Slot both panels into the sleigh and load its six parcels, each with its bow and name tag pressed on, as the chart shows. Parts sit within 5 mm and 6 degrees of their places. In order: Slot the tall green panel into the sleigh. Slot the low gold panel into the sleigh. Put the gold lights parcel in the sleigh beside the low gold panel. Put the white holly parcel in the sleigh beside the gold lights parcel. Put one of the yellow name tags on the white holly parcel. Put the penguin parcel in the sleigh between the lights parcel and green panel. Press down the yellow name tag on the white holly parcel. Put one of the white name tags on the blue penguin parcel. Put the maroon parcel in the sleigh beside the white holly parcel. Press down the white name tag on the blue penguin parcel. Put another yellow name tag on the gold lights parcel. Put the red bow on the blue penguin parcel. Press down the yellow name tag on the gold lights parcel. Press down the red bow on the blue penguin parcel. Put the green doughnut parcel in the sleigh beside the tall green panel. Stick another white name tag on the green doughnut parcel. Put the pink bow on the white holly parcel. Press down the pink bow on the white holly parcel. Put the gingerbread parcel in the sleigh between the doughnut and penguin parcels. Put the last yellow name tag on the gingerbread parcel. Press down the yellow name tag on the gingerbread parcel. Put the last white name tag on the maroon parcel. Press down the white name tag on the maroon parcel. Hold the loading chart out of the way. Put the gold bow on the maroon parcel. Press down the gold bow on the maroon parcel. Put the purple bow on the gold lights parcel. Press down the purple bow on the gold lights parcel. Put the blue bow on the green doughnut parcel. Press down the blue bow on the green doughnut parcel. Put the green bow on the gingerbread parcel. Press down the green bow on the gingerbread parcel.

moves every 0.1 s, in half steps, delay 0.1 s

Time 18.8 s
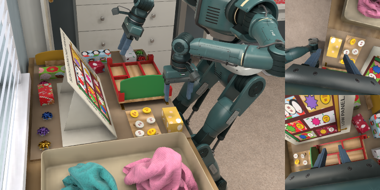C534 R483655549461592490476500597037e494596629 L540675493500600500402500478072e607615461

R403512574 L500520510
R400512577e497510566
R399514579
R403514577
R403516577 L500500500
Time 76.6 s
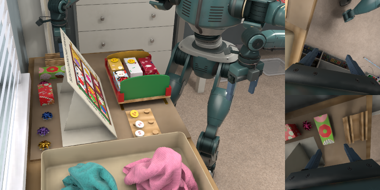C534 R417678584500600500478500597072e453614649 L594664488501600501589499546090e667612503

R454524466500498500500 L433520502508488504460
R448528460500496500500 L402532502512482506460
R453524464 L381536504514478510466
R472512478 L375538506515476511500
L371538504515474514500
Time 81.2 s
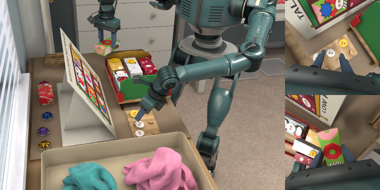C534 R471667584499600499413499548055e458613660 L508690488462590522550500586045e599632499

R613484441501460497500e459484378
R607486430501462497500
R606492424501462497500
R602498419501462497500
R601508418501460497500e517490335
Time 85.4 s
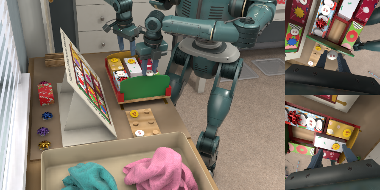C534 R488668574509599508433500575061e449612632 L515664526495600508590501543033e590611501

R388516556505568494500 L526532618492530496500
R384518546504570495500 L523548603493530497500
R377520534503572493500 L516558572493526497500
R376522518503572493500 L508554536494518499500
R372526498501572494500 L505536514499510498500
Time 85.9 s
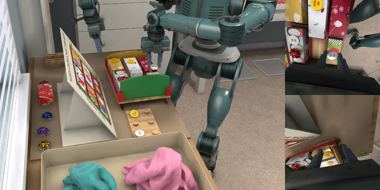C534 R456673586521598501496500600061e457614659 L521676552500600500598500518033e581613507

R375528482498568494500 L501512502500504500500
R374528466498568494500
R379530452498566497500
R382532438496568498500e471504420
R391532430495570496500e473508409
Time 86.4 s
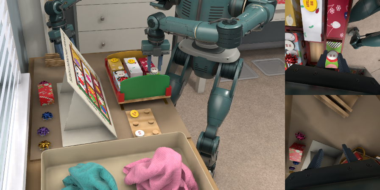C534 R422680578523596484558499581061e453615650 L521679553500600500599500515033e580615507

R399532414493572497500e478514398
R416532403494570499500
R444524412494558499500
R471518430496540501500
R489510459497520502500
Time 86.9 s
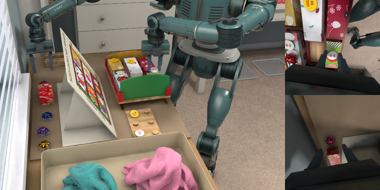C534 R401688556512594469595499533061e449619624 L521679553500600500599500515033e580615507

hold
R501500494
R501500497
R502504499500500500500 L500502500
R504524502 L501512504
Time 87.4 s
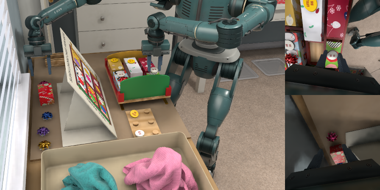C534 R400689552510594467596500528061e449620620 L521679553500600500599500515033e580615507

R506546505 L503524508
R503552505 L502526506
R501542502 L502520503
R500530500 L501516502
R500522500 L500512500
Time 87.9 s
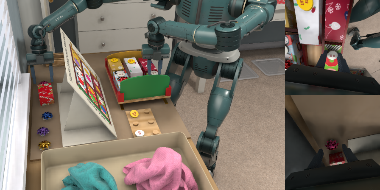C534 R401700553510594467596500528061e450624618 L521684554500600500599500515033e579618508

R500514500 L500506500
R500506500500500500476 L500502500500500500510
L500502500500500500508
R500502500
hold
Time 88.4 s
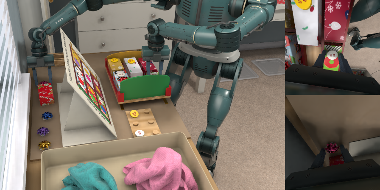C534 R401703553510594467596500527046e450626617 L521686554500600500599500515041e579619508

hold
hold
L500496500
R500500500500500500490 L501488497
L501480494500500500477
L501486497
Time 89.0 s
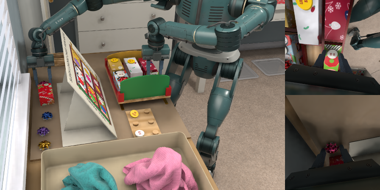C534 R401703553510594467596500527045e450626617 L521684554500600500599500515041e579618508

L500496500
hold
hold
hold
hold
L500508500
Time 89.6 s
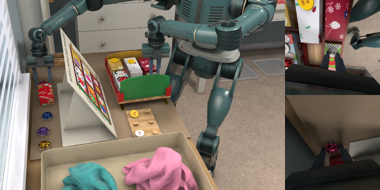C534 R401703553510594467596500527045e450626617 L521683554500600500599500515018e580617508

L500516500
L500514500
L500510500
hold
R500502500
hold
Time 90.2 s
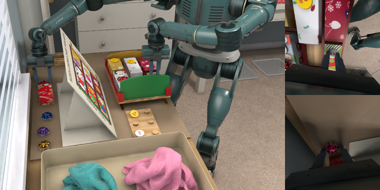C534 R401703553510594467596500527045e450626617 L521685554500600500599500515018e579618508

hold
R501474502500496500500 L505484497
R509448506500492500500 L513462491500500500540
R536442524500486500500 L544456472500500500540
R567452544500480500500 L575466450500500500540
R588456556500474500500 L592472436500500500540
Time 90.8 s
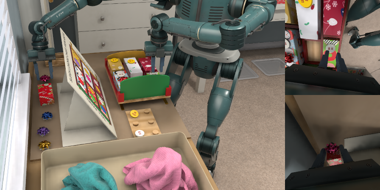C534 R405694556511594468594500533045e449621625 L526678551500600500599500515028e584615504

R600456564501470497500 L604472428502500499540
R604458566501470497500 L610474426502500499540e633476457
R606458565499470498500e533484594 L610474426500500500535e638476470
R609458563501468497500e538484586 L610474426e644482483
R612460556501468497500 L610476426
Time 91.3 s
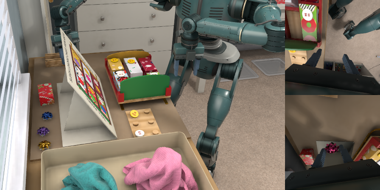C534 R431682573518594472582501557045e455615654 L555671532499600500599501515073e618609492

R616464544501468497500 L608480428501500497500
R621464531501466497500 L603478431
R623470509501464497500 L585482444
R621474489501466497500 L562488459
R617482465501466497500 L533494477
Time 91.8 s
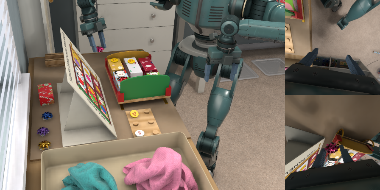C534 R463672584527594479560501580045e463613669 L583665514499600500599501515090e657608498

R613488446502468499500
R606498436500470500500
R599506436499468498500e451504390 L499500498
R575518450499474498500e466502405
R548528467499480498500e479504434
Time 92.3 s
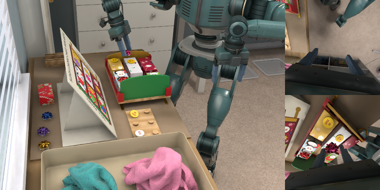C534 R493670571532594489533500594045e453614648 L587664511500600500599500515090e661608500

R521520485
R505506497
hold
R500500500500498500500
hold
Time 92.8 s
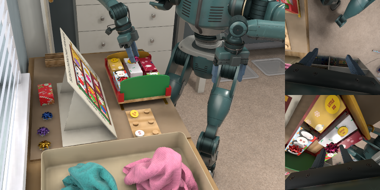C534 R500674566533594491525500597045e450615639 L587664511500600500599500515090e661608500

hold
R500516500
R501534502
R499534503
R498528501
